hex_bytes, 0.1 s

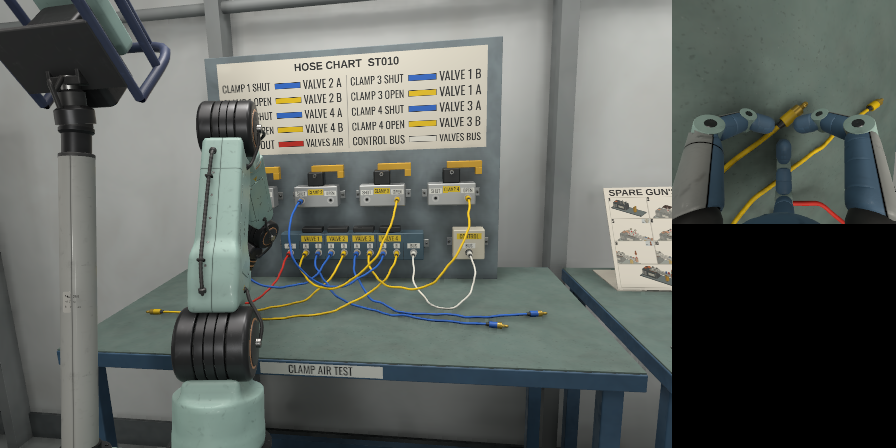R -323 445 1107, -49 87 -5, -52 -25 82, 24, tips 0 -20 132, 18 10 133, -18 10 132. Base. Camera 463, -1 19 98, 100 4 0

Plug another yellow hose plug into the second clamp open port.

7FC7FD81F800800800D42800800800800800800800800800800800800
